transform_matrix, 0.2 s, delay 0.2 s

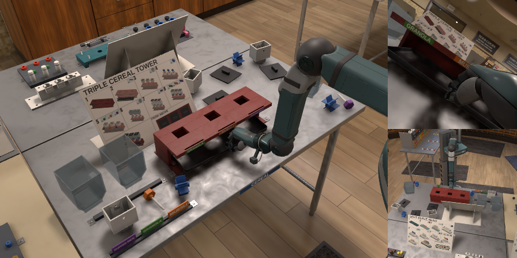R 552 -328 826, 45 -18 -88, 63 -63 45, 0, tips 16 42 124, 22 54 125, 6 54 125. Base. Camera 482 681 1811, 15 -73 -66, -98 -17 -4
matrix: 0.638 0.628 0.446 0.552 0.751 -0.635 -0.182 -0.328 0.169 0.451 -0.877 0.826; gripper: 0.000; thumb: 0.016 0.042 0.124; index: 0.022 0.054 0.125; middle: 0.006 0.054 0.125
base: 0.000 0.000 0.000

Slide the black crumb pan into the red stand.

matrix: 0.638 0.628 0.446 0.553 0.751 -0.635 -0.182 -0.331 0.169 0.451 -0.877 0.826; thumb: 0.014 0.064 0.114; index: 0.019 0.033 0.114; middle: 0.005 0.043 0.118
base: 0.000 0.000 -0.001
